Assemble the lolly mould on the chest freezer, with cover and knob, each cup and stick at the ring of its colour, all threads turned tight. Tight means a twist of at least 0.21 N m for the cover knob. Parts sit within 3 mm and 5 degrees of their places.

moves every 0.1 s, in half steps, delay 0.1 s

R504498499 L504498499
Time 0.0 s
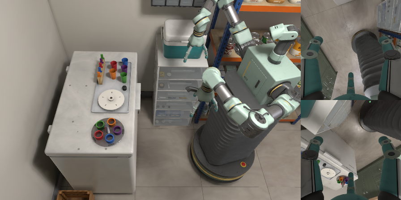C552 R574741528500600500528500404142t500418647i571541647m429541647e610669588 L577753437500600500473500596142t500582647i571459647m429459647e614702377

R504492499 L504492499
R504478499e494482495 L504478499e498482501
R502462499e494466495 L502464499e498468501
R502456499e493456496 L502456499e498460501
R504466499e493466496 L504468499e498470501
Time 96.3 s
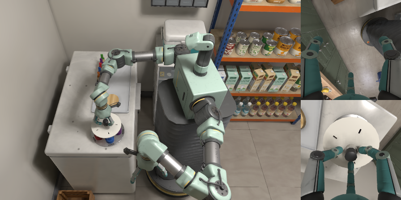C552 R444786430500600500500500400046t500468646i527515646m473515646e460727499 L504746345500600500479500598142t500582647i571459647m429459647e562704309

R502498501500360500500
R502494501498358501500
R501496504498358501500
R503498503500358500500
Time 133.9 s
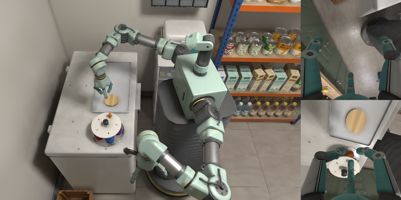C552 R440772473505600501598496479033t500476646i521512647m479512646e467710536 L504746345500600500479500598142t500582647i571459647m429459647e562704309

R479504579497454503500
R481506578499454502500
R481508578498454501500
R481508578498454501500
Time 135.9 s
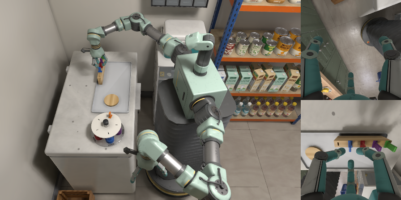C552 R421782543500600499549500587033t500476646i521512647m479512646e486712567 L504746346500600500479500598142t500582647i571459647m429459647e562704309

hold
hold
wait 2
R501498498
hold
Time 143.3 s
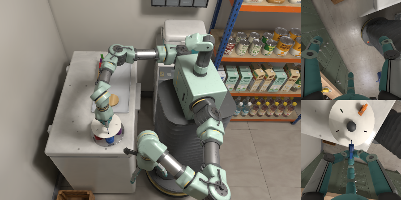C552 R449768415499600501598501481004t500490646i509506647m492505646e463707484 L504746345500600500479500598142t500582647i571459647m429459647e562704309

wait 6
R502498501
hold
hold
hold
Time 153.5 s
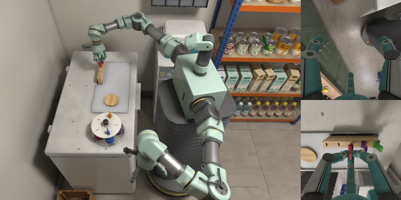C552 R421780553500600500550500586004t500489646i509505646m492505646e489712570 L504746346500600500479500598142t500582647i571459647m429459647e562704309

R513448402500498500500e480466473
R514466383500494500500
R515480373500488500500
R516486370500484500500
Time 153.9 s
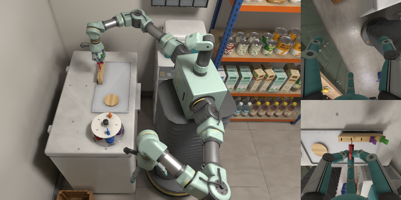C552 R422769539500600500549500587004t500489646i508505646m492504646e487706567 L504746346500600500479500598142t500582647i571459647m429459647e562704309

R519490372500480500500
R517490372500480500500i488491492m511494493
R517490372499478498500
R515490373498476499500
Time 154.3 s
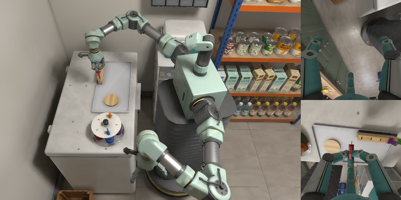C552 R424768516500600501539500592004t500489646i508505646m492504646e481703558 L504746346500600500479500598142t500582647i571459647m429459647e562704309

R517490372498474501500
R517492374498474501500
R517490372500474500500
R516490375500474500500
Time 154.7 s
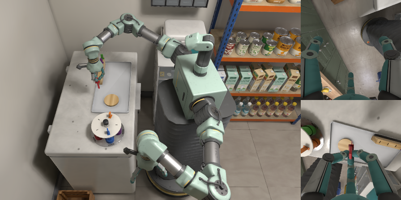C552 R427766493500600500525500597004t500489646i509505646m492504646e473701546 L504746346500600500479500598142t500582647i571459647m429459647e562704309

R515490373500474500500
R516492375498474501500
R517492374498476501500
R516490375498476501500
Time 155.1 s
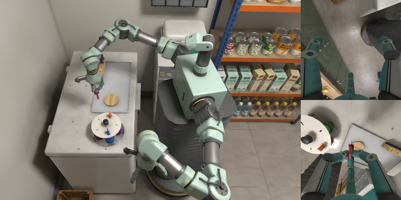C552 R429765470500600501509499600004t500489646i509505646m492504646e467700529 L504746345500600500479500598142t500582647i571459647m429459647e562704309

R516490375500478500500
R516490375500478500500
R517492374498480501500
R517492378498482501500
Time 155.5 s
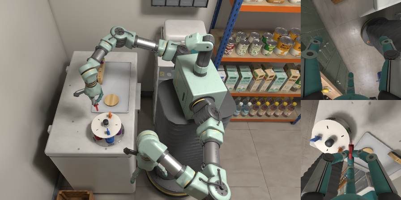C552 R431764447500600501494499600004t500489646i509505646m492504646e463699509 L504746345500600500479500598142t500582647i571459647m429459647e562704309

R514492392498488501500
R512494411500492500500
R509504445
R505514476t500511494i488491492m510494494
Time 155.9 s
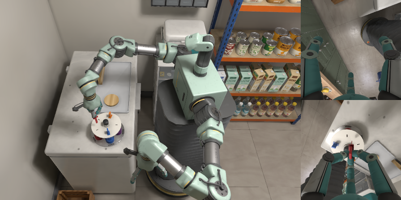C552 R433763426501600500486500599004t500489646i509505646m492504646e464699490 L504746345500600500479500598142t500582647i571459647m429459647e562704309

hold
R501506504499500502500
hold
hold
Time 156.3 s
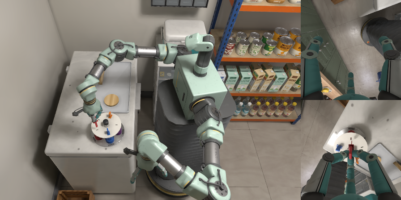C552 R434765422500600500485500599004t500489646i509505646m492504646e464701486 L504746345500600500479500598142t500582647i571459647m429459647e562704309

hold
hold
hold
R502498506
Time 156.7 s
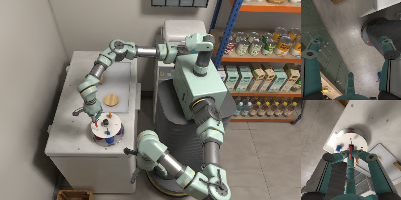C552 R434765422500600500485500599004t500489646i509505646m492504646e464701486 L504746345500600500479500598142t500582647i571459647m429459647e562704309

R502498508
hold
hold
hold
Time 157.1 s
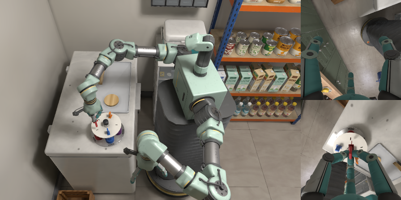C552 R434765423500600500485500599004t500489646i509505646m492504646e464701487 L504746345500600500479500598142t500582647i571459647m429459647e562704309

R501502502495500497500
R499506502493502496500t501512494i489490493
R499512502493502496500
R501510502
R502508501496500499500
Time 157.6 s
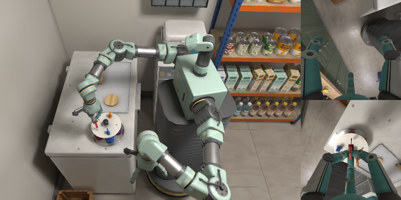C552 R433767423502600497486503599004t500489646i509505646m492504646e464702488 L504746345500600500479500598142t500582647i571459647m429459647e562704309

R502506501t501512494i488490492m510494495
R503502503498500501500
R503500503
hold
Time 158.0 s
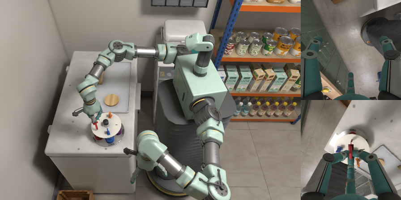C552 R433768422502600495486505599004t500490646i509505646m492505646e463704489 L504746345500600500479500598142t500582647i571459647m429459647e562704309

hold
R499498504
R498500507
R498502507
R500504506
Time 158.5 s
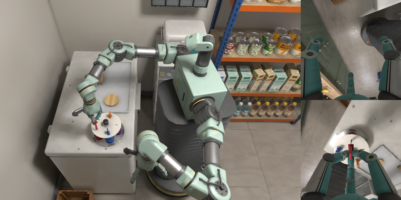C552 R433768423502600495486505599004t500490646i509505646m492505646e463704489 L504746345500600500479500598142t500582647i571459647m429459647e562704309

R501508504
R503510503
R502512501
R502512501
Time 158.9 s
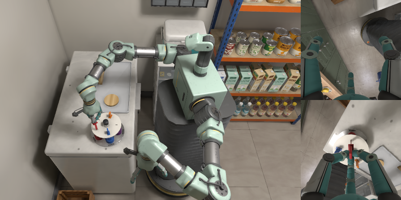C552 R432770423502600496486505599004t500490646i509505646m492505646e463705489 L504746345500600500479500598142t500582647i571459647m429459647e562704309

hold
hold
R503498503
hold
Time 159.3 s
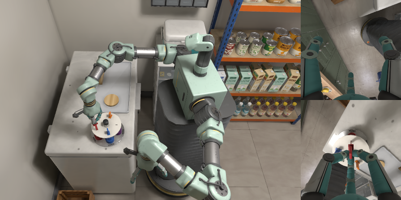C552 R432772423502600495486505599004t500490646i509505646m492505646e463706489 L504746345500600500479500598142t500582647i571459647m429459647e562704309

hold
R503512503
R503528503t501512493i487490491m509494494
R503546503
R502552501
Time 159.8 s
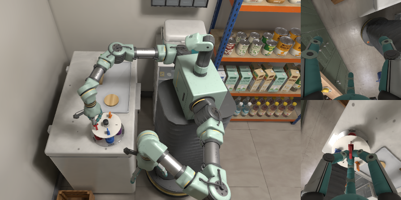C552 R433775423502600496486505599004t500490646i509505646m492505646e462707489 L504746345500600500479500598142t500582647i571459647m429459647e562704309

R502552501
R504548501
R504534501
R504522501
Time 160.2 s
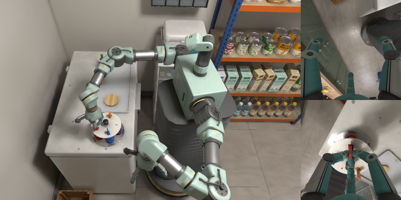C552 R433785423502600496486505599004t500490646i509505646m492505646e462713489 L504746345500600500479500598142t500582647i571459647m429459647e562704309

R502510501
hold
hold
hold
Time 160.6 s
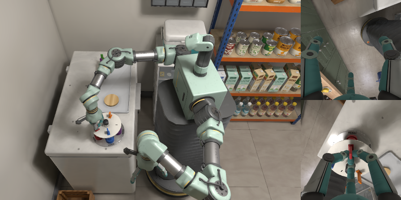C552 R433787422502600495486505599004t500490646i509505646m492505646e462716489 L504746345500600500479500598142t500582647i571459647m429459647e562704309

Rt501506497i493495496m504497498
Rt500501500i499500500m501500500
Rt500499500i501501500m499501500
R503496503t500497500i502501500m498501500
R503488503t500496499i503501499m497502499
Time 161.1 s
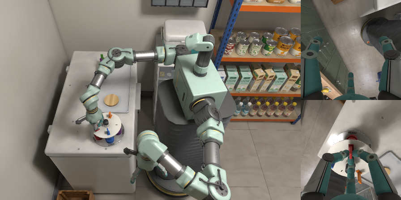C552 R433787422502600495486505599007t500488647i510506647m491506647e462715489 L504746345500600500479500598142t500582647i571459647m429459647e562704309

R501476504t500492500i508504500m492505500
R502452506500502500500t500490500i510506500m489506500
R500434515500504500500
R500420542500508500500
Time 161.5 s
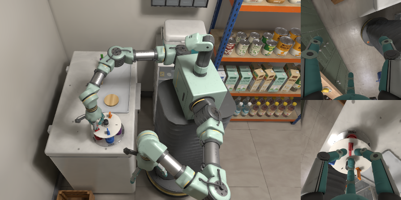C552 R433782423502600496486505599026t500479646i518510646m483510646e462713489 L504746345500600500479500598142t500582647i571459647m429459647e562704309

R497424576502512499500
R493440606502514499500
R490460622502516499500
R489480628500516500500
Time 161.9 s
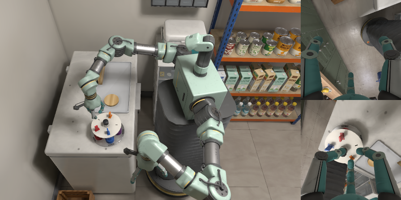C552 R432770436501600496493504600032t500476646i521512647m479512646e462704499 L504746345500600500479500598142t500582647i571459647m429459647e562704309

R490492630502518499500
R490502630502518499500
R492506629502518499500
R492510629502518499500
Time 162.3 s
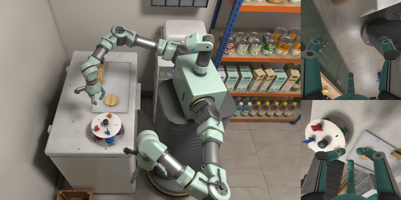C552 R430769459501600497504503600032t500476646i521512647m479512646e464702519 L504746345500600500479500598142t500582647i571459647m429459647e562704309

R490510630502518499500
R490512630502520499500
R489512628502520499500
R489512628502520499500
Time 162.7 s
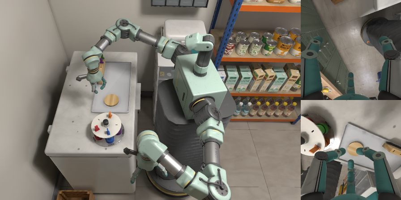C552 R428771481501600497516503599032t500476646i521512647m479512646e469703537 L504746345500600500479500598142t500582647i571459647m429459647e562704309

R489512628502518499500
R490510630502518499500
R492510629502518501500
R491510628502518501500
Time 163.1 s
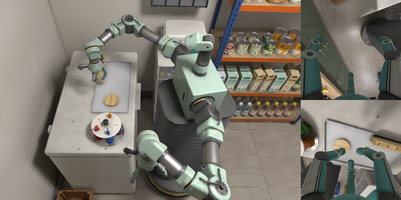C552 R426774504501600498527502596032t500476646i521512647m479512646e476706552 L504746346500600500479500598142t500582647i571459647m429459647e562704309

R489512628502518501500
R489512628502518499500
R489510628502518499500
R491510628502516501500
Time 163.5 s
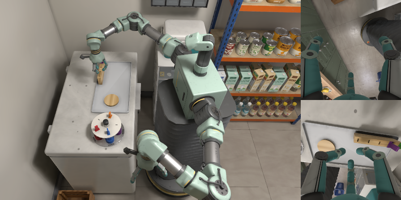C552 R424776527501600499538501593032t500476646i521512647m479512646e483708563 L504746346500600500479500598142t500582647i571459647m429459647e562704309

R491510628502514501500
R491510628502514501500
R490510624500512500500
R493510610500508500500
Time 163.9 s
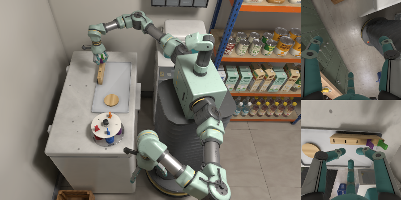C552 R422779550500600500546500589032t500476646i521512647m479512646e489710569 L504746346500600500479500598142t500582647i571459647m429459647e562704309

R493510590
R497516555502502501500
R501520525
R503516503
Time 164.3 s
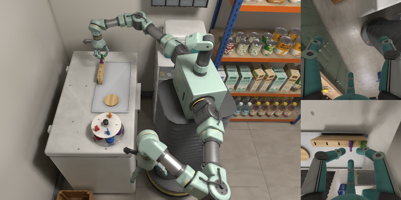C552 R421782565500600500549500587032t500476646i521512647m479512646e490713571 L504746346500600500479500598142t500582647i571459647m429459647e562704309

hold
hold
hold
hold
hold
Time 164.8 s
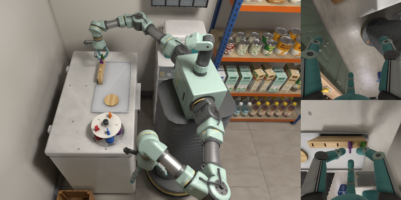C552 R421783565500600500549500587032t500476646i521512647m479512646e491714571 L504746346500600500479500598142t500582647i571459647m429459647e562704309

hold
R503496497
R503496495
hold
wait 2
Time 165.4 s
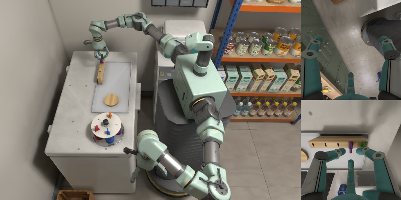C552 R421783565500600500549500587032t500476646i521512647m479512646e491714571 L504746346500600500479500598142t500582647i571459647m429459647e562704309

R502506499t500503500i497498500m503498500
R504516499t500504500i496497500
R504524499m504498500
R503524497t500504500i496498500m504498500
R502520499500502500500t500504500i496498500m504498500
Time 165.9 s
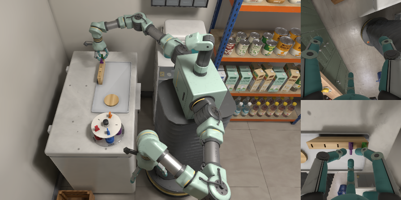C552 R421786564500600500549500587025t500480646i518510647m482510646e490715571 L504746346500600500479500598142t500582647i571459647m429459647e562704309

R502516499t500504500i496498500m504498500
R502508499t500504500i495497500m504498500
R504506499t500504500i495497500m504498500
Rt500504500i495497500m504498500
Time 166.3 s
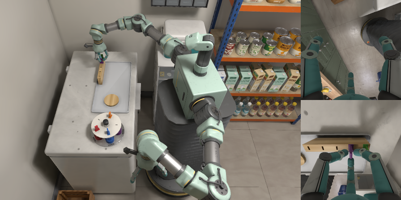C552 R421789564500600500550500587016t500484646i514508647m486508646e490717571 L504746346500600500479500598142t500582647i571459647m429459647e562704309

Rt500504500i495497499m504498500
Rt500504500i497498499m504497500
Rt500500499i498499499m501499500
Rt500504497i493496496m506497496
